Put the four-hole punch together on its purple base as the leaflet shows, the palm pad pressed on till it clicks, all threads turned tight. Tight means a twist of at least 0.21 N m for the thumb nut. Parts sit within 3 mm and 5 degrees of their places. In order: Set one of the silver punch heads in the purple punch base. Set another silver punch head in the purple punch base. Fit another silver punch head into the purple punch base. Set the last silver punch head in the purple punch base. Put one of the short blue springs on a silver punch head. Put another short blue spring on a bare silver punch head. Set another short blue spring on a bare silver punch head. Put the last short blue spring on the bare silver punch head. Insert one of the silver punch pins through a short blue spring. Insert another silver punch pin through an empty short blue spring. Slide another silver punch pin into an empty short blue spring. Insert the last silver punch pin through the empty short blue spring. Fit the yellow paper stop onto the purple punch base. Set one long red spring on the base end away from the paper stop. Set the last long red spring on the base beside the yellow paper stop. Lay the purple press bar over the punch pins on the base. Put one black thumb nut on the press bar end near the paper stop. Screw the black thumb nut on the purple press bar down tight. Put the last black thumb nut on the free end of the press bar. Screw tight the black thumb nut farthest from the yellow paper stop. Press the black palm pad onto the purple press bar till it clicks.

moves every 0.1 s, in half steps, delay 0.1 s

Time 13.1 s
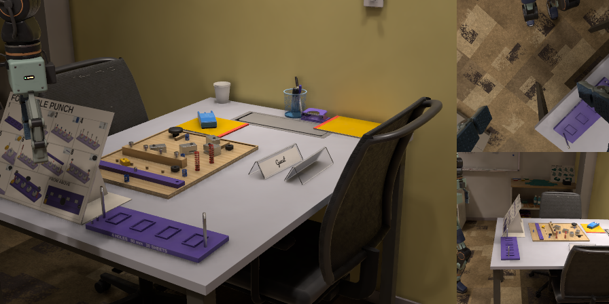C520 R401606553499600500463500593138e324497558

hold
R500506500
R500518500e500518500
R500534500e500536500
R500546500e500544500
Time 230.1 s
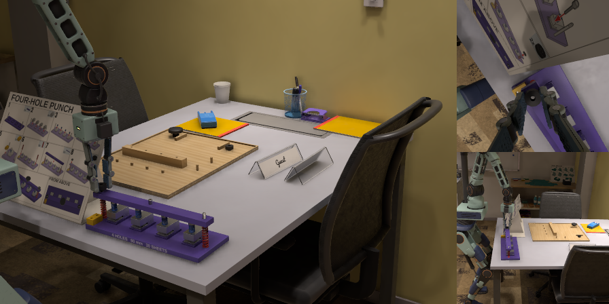C520 R412660643499600499581501559025e375515620

R501500498498576499500
R501500498498540499500
hold
hold
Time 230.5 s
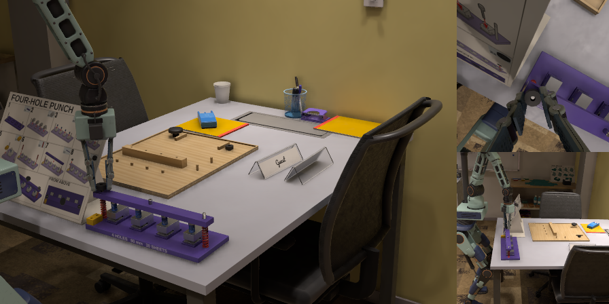C520 R412660643499600499598501518025e373515624

R500500500500500500511
hold
hold
hold
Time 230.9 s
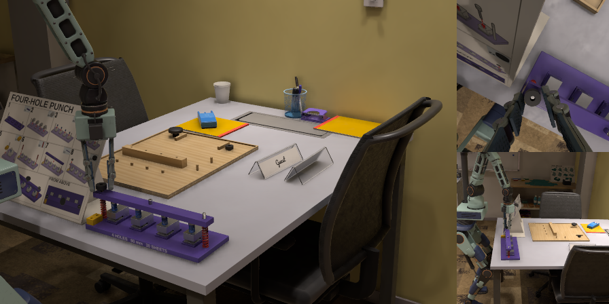C520 R412660643499600499598501517036e374515623

R500500500500494500500
R500500500500458500500
R501500498500420500500
R499500497500402500500
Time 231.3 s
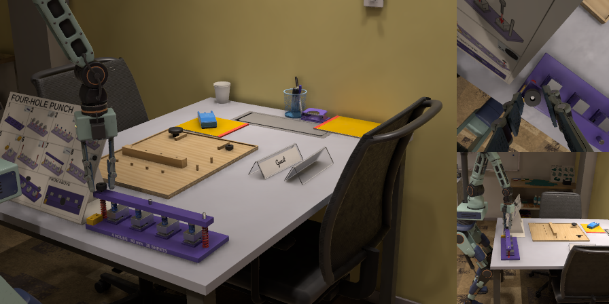C520 R412660643499600499592501538036e374515623

R498500499500398500500
R500500500499398502500
R502500501499398502500
R502500501500398500500
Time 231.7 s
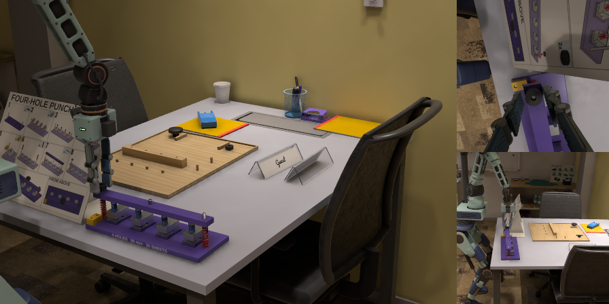C520 R412660643499600499540502592036e375515620

R500500500502398501500e509502475
R500500500502398501500
R500500500500398500500
R499498502500398500500
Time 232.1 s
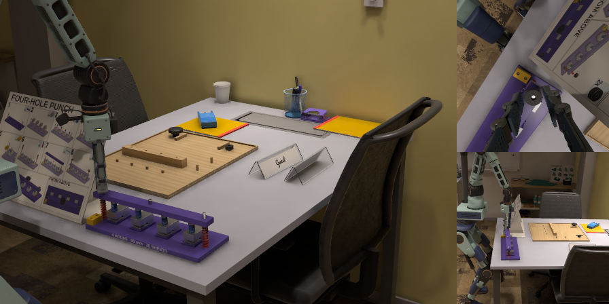C520 R413660643499600499464501593036e377515615

R499498502500398500500e513506470
R500500500500398500500
R500500500500400500500
R500500500499398502500
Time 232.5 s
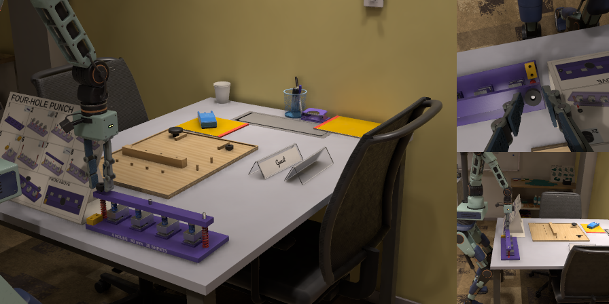C520 R412660643500600499409500542036e379516610

R500500500499398502500
R502500501502398501500
R500500500502398501500
R500500500500398500500e516516458
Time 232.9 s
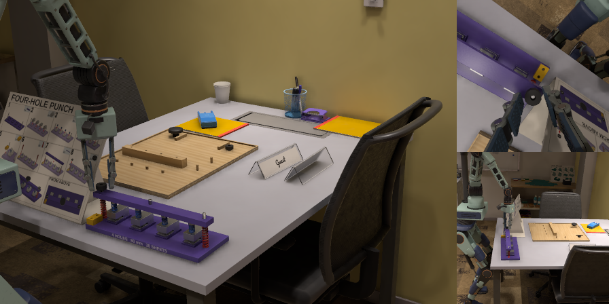C520 R412660643499600499406499466036e382518604

R500500500500400500500
R500498500500398500500
R500498500500396500500
R500500500502398501500
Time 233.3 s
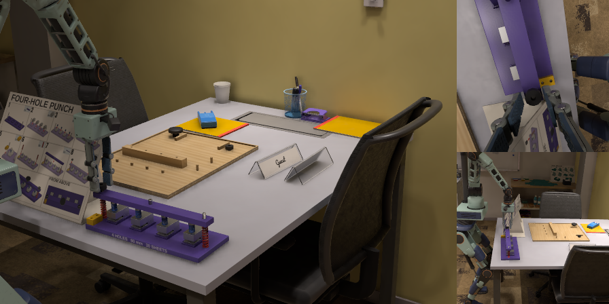C520 R413660643499600498456498410036e386522595

R500500500502404501500
R500500500500436500500e515520469
hold
hold
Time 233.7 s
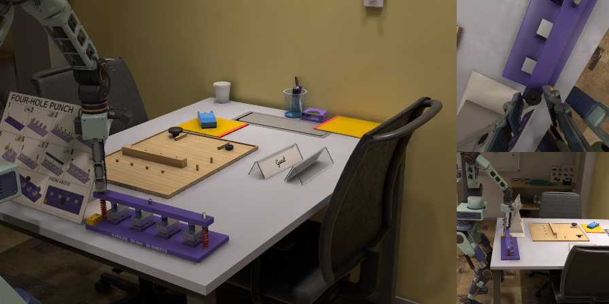C520 R412660643499600499512499401036e390527586

hold
R500500500500500500481
hold
hold
hold
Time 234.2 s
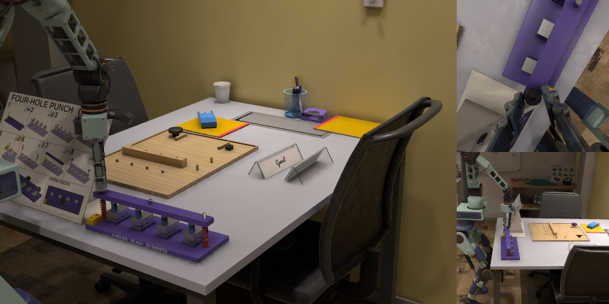C520 R412660643499600499512499401027e390528586

hold
hold
R500500500500520500500
R500500500500562500500
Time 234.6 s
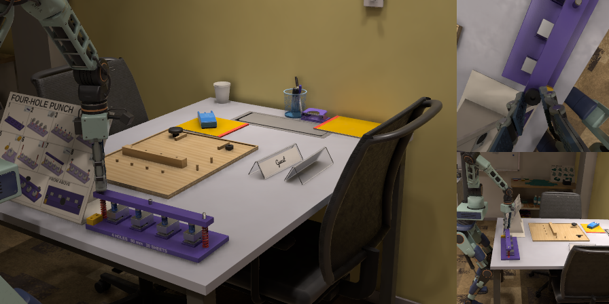C520 R412660643499600499511499401026e390528586

R500500500500592500500
R500500500500602500500
R500500500498604499500e481476543
R500500500498602499500
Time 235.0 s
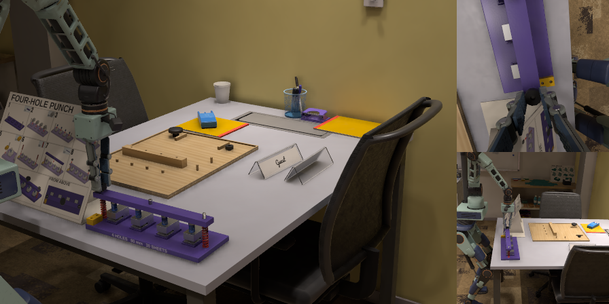C520 R412660643499600499446499416025e386523593

R500502500498604499500
R500502500498604499500
R500502500500602500500
R500502500500602500500
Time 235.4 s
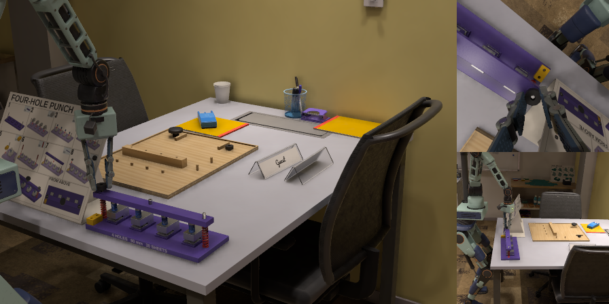C520 R412660643499600499402499479025e382519603

R500502500498604499500e487492530
R500502500498604499500
R500502500500604500500
R500502500500604500500
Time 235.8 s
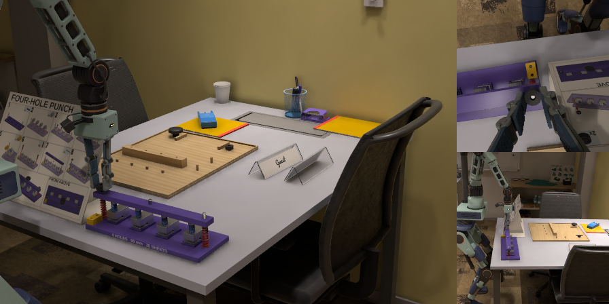C520 R412660643499600499416500554025e379516609

R500502500498602499500
R501502498498604499500
R501502498500604500500
R501502498500604500500e496498517
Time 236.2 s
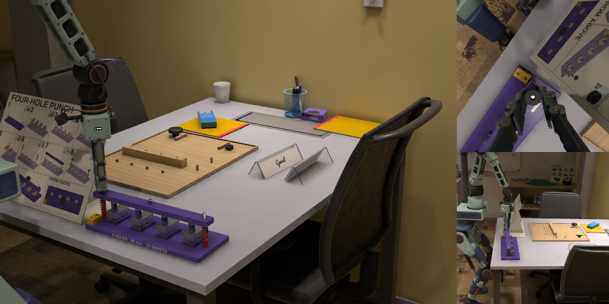C520 R412660643499600499479501598025e376515615

R501502498498604499500
R501502498498602499500
R501502498498602499500
R501502498498602499500
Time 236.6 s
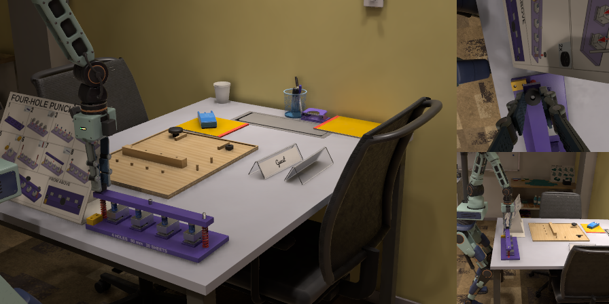C520 R412660643499600499554501584025e375515619

R501502498498604499500
R501502498500604500500e497500512
R501502498500584500500
R501502498498544499500
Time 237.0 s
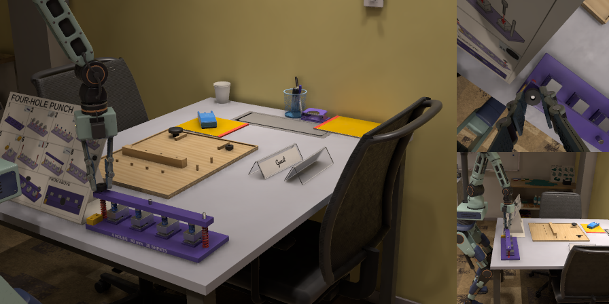C520 R412660643499600499597501523025e373514623

hold
hold
R500500500500500500500
hold
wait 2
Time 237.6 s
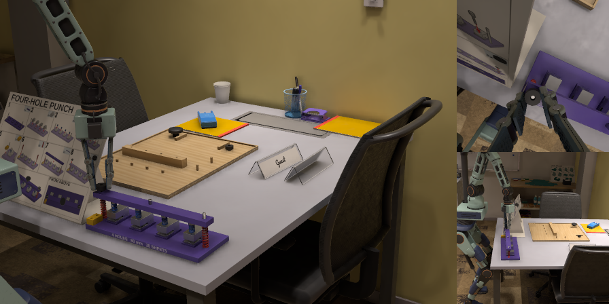C520 R412660643499600499599501512025e373514624

R500500500500500500511
hold
hold
hold
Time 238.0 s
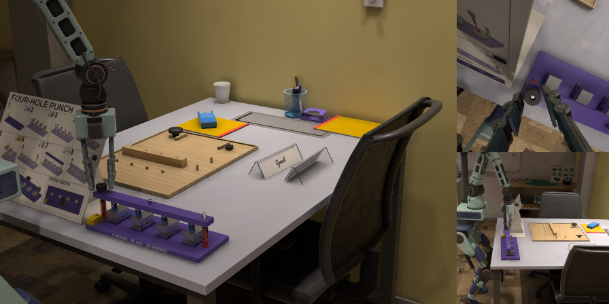C520 R412660643499600499599501512036e373514624

R500500500500498500500
R501500498500468500500
R501502498500426500500
R499502497500402500500
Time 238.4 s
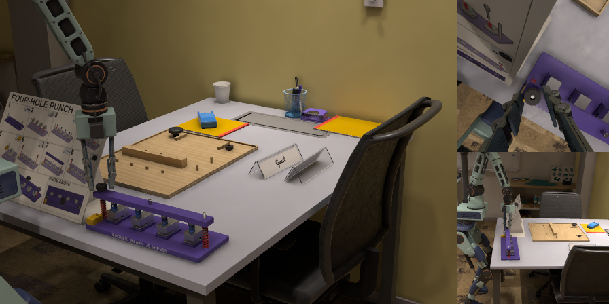C520 R413660643499600499596501529036e373514624

R500502500500398500500
R500500500500396500500
R500500500499396502500
R500500500499398502500
